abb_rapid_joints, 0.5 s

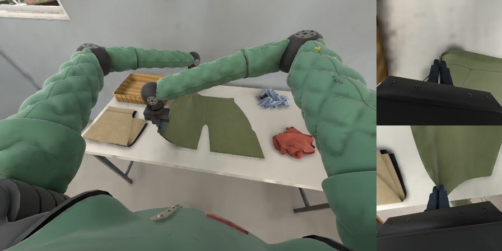R joints 96 5 -105 114 89 -74 105, 509 223 918, 0 2 -100, 6 -100 -2, 3. L joints 90 28 -103 77 92 -77 49, 927 128 876, 0 1 -100, 0 -100 -1, 6. Torso joints 665. Base. Head 10 50. Camera 142 17 1419, 63 11 -77, 17 -98 0
T_ROB_R: MoveAbsJ [96.1,4.9,-104.5,113.7,88.9,-74.0,104.7], vmax, fine, tool0;
T_ROB_R: g_MoveTo 3.5;
T_ROB_L: MoveAbsJ [89.9,27.8,-103.4,76.8,92.0,-77.0,49.1], vmax, fine, tool0;
T_ROB_L: g_MoveTo 6.0;
Set_torso [665.4];
Set_base [0.0,0.0,0.0];
Set_head [10.0,49.9];

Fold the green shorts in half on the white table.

T_ROB_R: MoveAbsJ [99.6,14.7,-100.5,121.9,92.3,-74.6,103.8], vmax, fine, tool0;
T_ROB_R: g_MoveTo 0.3;
T_ROB_L: MoveAbsJ [92.4,24.0,-103.0,75.9,92.2,-81.2,51.9], vmax, fine, tool0;
T_ROB_L: g_MoveTo 6.9;
Set_torso [664.3];
Set_base [0.1,0.0,0.0];
